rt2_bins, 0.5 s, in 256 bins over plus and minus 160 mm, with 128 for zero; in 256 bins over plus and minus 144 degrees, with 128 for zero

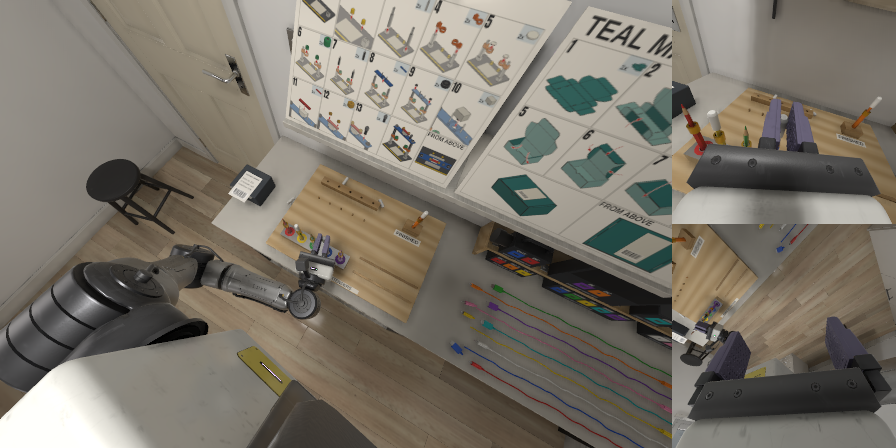R 300 -330 596, 0 0 -100, -39 -92 0, 94. L 331 172 214, 92 39 0, 39 -92 0, 12. Base. Head 37 69. Camera 205 34 813, 29 22 -93, 60 -80 0

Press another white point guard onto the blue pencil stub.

0 128 128 128 128 128 128 0 129 127 126 127 129 128 255 128 128 128 128 128
